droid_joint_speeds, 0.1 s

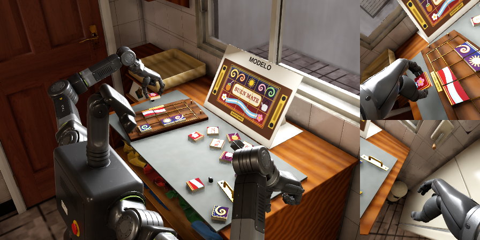R joints 149 83 -100 121 -93 95 -133, 412 -380 1035, 0 0 -100, 98 -20 0, 58, tips 15 10 125, 24 83 125, 7 83 126, -10 40 66, -22 39 60. L joints 137 78 -109 86 98 -73 2, 515 484 964, -7 -5 -100, -99 12 6, 43, tips 15 -17 124, 24 -75 125, 6 -76 125, -10 -43 56, -22 -42 51. Torso joints 164. Base. Camera -189 -882 1811, 44 72 -54, 83 -56 -7

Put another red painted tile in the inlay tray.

[0.01, 0.00, 0.00, 0.00, 0.00, 0.01, 0.00, 0.39, 0.000, 0.000, 0.000, 0.000, 0.000, 0.000, 0.000, 0.000, 0.000, 0.000, 0.000, 0.000, 0.000, 0.000, 0.000, 0.36, -0.05, -0.44, -0.21, 0.83, -0.40, -1.55, 0.70, 0.000, 0.000, 0.000, 0.000, 0.000, 0.000, 0.000, 0.000, 0.000, 0.000, 0.000, 0.000, 0.000, 0.000, 0.000, -0.002, 0.000, 0.000, 0.00]
